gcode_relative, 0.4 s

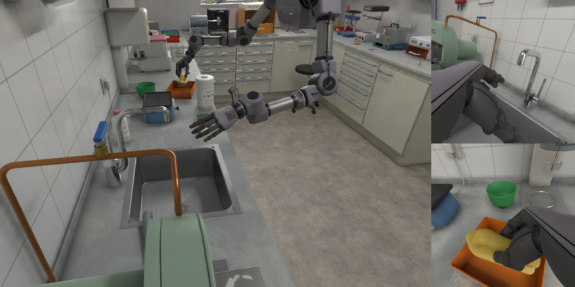R 543 -433 274, -4 60 -80, 97 -17 -18, 14, tips 15 32 124, 22 61 125, 5 61 125, -12 61 122, -31 62 109. L 565 433 352, 79 -26 -56, -48 -82 -30, 96, tips 15 12 123, 26 -105 124, 5 -106 125, -16 -106 122, -40 -102 103. Base. Camera 689 1346 828, -17 -84 -51, -98 20 0

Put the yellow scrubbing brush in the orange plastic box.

T1 G91 G1 X-8.1 Y4.0 Z-31.9 A-0.1 B0.1 C-1.0 S9.3
T1 M100 (thumb) -0.1 1.3 -0.1
